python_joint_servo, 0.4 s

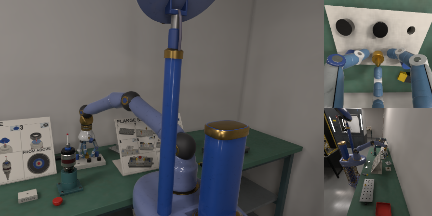R joints -16 61 15 55 -14 65 -31, 632 235 45, 0 1 -100, 50 87 0, 38, tips 0 -27 147, 24 14 147, -23 13 146. Torso joints 587. Base. Camera -669 566 641, 82 -52 -23, -52 -85 5
arm.servo_j([-0.272, 1.063, 0.254, 0.967, -0.239, 1.134, -0.548])
arm.gripper.move(0.038)
arm.move_thumb(0.000, -0.027, 0.147)
arm.move_index(0.024, 0.014, 0.147)
arm.move_middle(-0.023, 0.013, 0.146)
torso.move(0.587)
base.move(0.000, 0.000, 0.000)

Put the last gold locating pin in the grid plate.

arm.servo_j([-0.273, 1.067, 0.253, 0.970, -0.240, 1.125, -0.547])
arm.gripper.move(0.032)
arm.move_thumb(0.000, -0.022, 0.147)
arm.move_index(0.020, 0.011, 0.147)
arm.move_middle(-0.019, 0.011, 0.146)
